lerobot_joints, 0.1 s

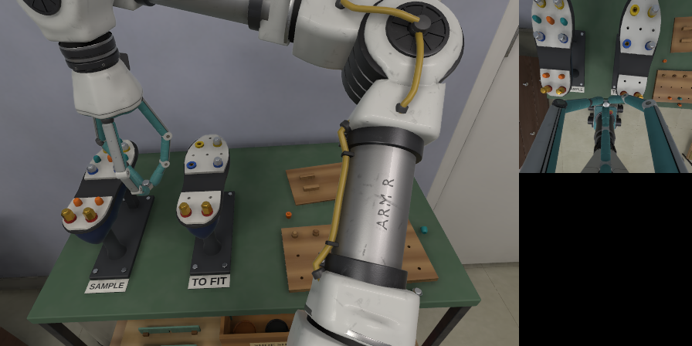R joints 145 22 -89 94 -55 101 12, 465 26 239, 0 1 -100, -43 -90 0, 10, tips 0 -11 199, 11 6 199, -10 6 199. Torso joints 126. Base. Camera 87 -177 590, 74 3 -67, -2 -100 -6
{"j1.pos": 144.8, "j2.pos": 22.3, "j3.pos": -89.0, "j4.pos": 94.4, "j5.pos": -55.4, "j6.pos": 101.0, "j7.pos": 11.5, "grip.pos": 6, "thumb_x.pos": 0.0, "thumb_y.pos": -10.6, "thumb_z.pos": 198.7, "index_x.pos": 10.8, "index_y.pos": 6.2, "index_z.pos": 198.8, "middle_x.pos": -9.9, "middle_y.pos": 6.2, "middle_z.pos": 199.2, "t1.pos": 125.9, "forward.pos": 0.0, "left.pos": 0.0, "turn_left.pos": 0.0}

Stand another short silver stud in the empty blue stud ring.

{"j1.pos": 140.3, "j2.pos": 23.3, "j3.pos": -89.6, "j4.pos": 86.7, "j5.pos": -61.8, "j6.pos": 103.7, "j7.pos": -6.2, "grip.pos": 0, "thumb_x.pos": 0.0, "thumb_y.pos": 2.0, "thumb_z.pos": 194.0, "index_x.pos": -5.6, "index_y.pos": -3.0, "index_z.pos": 191.5, "middle_x.pos": 7.1, "middle_y.pos": -4.2, "middle_z.pos": 191.3, "t1.pos": 125.7, "forward.pos": 0.0, "left.pos": 0.1, "turn_left.pos": 0.0}
